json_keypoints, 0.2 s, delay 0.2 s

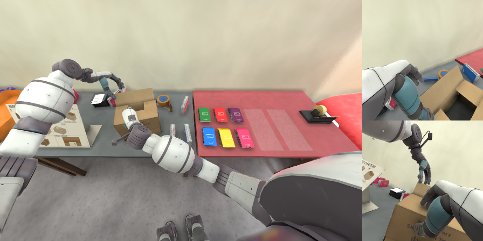R 633 172 194, 50 28 -82, 85 1 52, 56, tips 21 19 153, 30 96 155, 6 96 155. L 830 213 276, -14 -36 -92, -93 36 1, 85, tips 21 -1 153, 30 -106 154, 6 -105 154. Base. Head -14 52. Camera 119 -19 768, 60 -15 -78, -25 -97 0
{"right": {"points": [573.3, 138.7, 292.2, 600.9, 171.8, 173.9, 665.8, 172.7, 213.9], "thumb": [21.0, 19.2, 153.0], "index": [30.2, 96.0, 155.0], "middle": [5.6, 95.8, 154.5]}, "left": {"points": [846.7, 256.5, 386.8, 780.7, 232.2, 276.4, 878.4, 194.7, 275.8], "thumb": [21.4, -0.5, 153.0], "index": [29.6, -106.2, 154.5], "middle": [6.0, -104.9, 154.4]}, "base": [0.0, 0.0, 0.000], "head": [-0.251, 0.902]}

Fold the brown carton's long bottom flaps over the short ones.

{"right": {"points": [574.8, 138.3, 287.7, 601.1, 171.6, 169.2, 666.0, 172.3, 207.9], "thumb": [21.1, 19.1, 152.5], "index": [30.6, 96.6, 155.4], "middle": [5.4, 95.0, 155.2]}, "left": {"points": [858.2, 282.5, 336.9, 800.8, 236.3, 231.5, 892.5, 225.1, 227.1], "thumb": [21.4, -11.7, 153.1], "index": [29.7, -103.6, 154.5], "middle": [6.0, -102.9, 154.4]}, "head": [-0.253, 0.902]}
